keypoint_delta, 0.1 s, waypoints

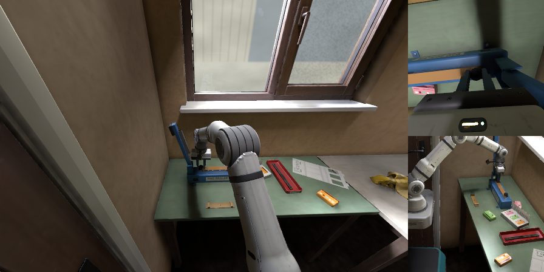R -18 586 619, -2 100 0, -100 -2 0, 27. Camera 688, 0 51 86, 100 0 0

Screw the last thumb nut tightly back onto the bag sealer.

R503499503485501477505500517
